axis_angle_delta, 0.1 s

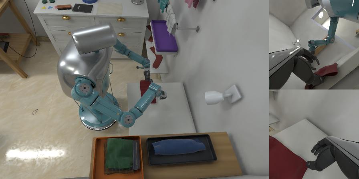R 575 -6 77, -18 10 -98, 96 23 -15, 33, tips 15 23 124, 21 70 125, 4 70 125. L 464 164 41, 21 -88 -43, -11 42 -90, 62, tips 15 -9 124, 21 -86 125, 4 -86 125. Base. Camera 401 -573 1079, -2 51 -86, 98 17 8

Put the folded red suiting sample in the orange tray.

right gripper: 3.3; thumb: 0.0 0.0 0.0; index: 0.0 0.0 0.0; middle: 0.0 0.0 0.0
left position: -0.1 0.1 -0.2; rotation: 0.99 0.14 -0.01 1.0; gripper: 5.3; thumb: 0.0 -0.5 0.0; index: 0.0 0.5 0.0; middle: 0.0 0.5 0.0
base: 0.0 0.0 0.0
